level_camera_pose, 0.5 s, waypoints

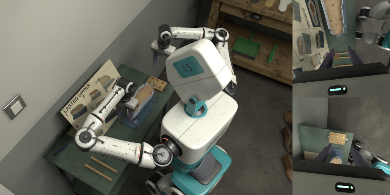R 104 1159 1076, 0 100 1, 87 0 -49, 78. L -99 1192 738, -4 100 -5, 89 1 -46, 56. Base. Camera 1359, 1 81 59, 100 -1 0
R526790519500600501587500451078 L475798435496600495589501454056 B500500500

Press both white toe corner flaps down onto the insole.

R511795499500600501587500451078 L463798407499600499587500451056
